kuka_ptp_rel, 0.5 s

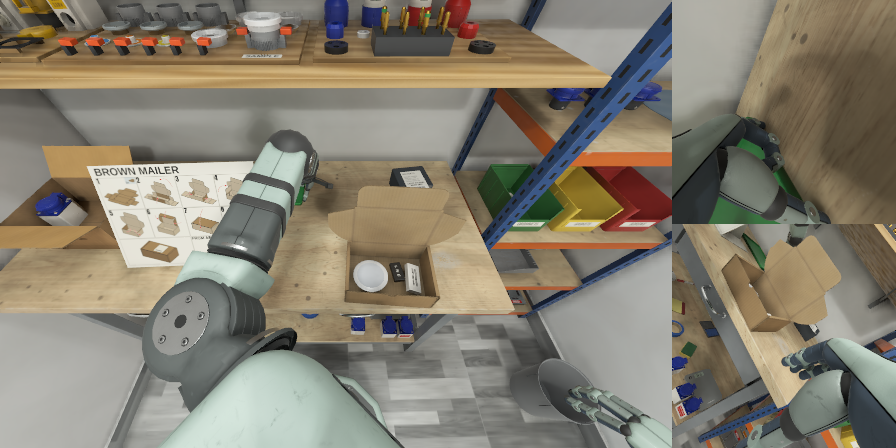R joints 151 105 42 129 62 -22 -114, 357 -270 1058, 12 19 -97, 44 87 23, 81, tips 12 -9 104, 17 85 106, 3 88 105, -11 89 102. L joints 103 27 -17 60 6 -11 3, 540 576 905, -21 14 -97, -79 -61 9, 67, tips 12 6 104, 16 -29 60, 5 -118 95, -7 -27 56. Torso joints 823. Base. Head 41 52. Camera 111 49 1550, 47 41 -78, 66 -75 0

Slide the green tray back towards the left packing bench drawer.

R: PTP_REL {A1 0.01, A2 -0.06, A3 -0.05, A4 -0.02, A5 -0.05, A6 0.00, A7 0.02}
R: GRIP(80.4)
L: PTP_REL {A1 -1.37, A2 1.90, A3 -4.48, A4 -0.12, A5 0.61, A6 0.50, A7 -3.55}
L: GRIP(63.6)
L: SET_thumb({thumb_x 2.7, thumb_y 0.9, thumb_z 0.2})
L: SET_middle({middle_x -5.4, middle_y 2.9, middle_z 1.6})
